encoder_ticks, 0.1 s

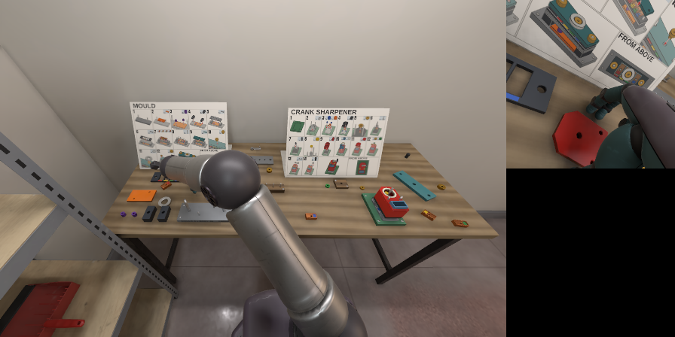R joints -48 47 -2 73 -43 49 87, 559 390 794, 0 -2 -100, 97 -24 1, 72, tips 15 4 125, 24 90 126, 6 90 125, -10 40 66, -21 39 60. Torso joints 529. Base. Head 0 45. Camera 23 156 1417, 71 0 -71, 0 -100 0
1505,2588,2027,2882,1554,2604,3035,72,15,4,125,24,90,126,6,90,125,-10,40,66,-21,39,60,529,0,0,2048,2049,2558

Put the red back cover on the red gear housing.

1502,2588,2025,2886,1552,2602,3040,66,15,7,124,24,86,126,6,85,125,-10,40,66,-22,39,60,529,0,0,2048,2049,2558
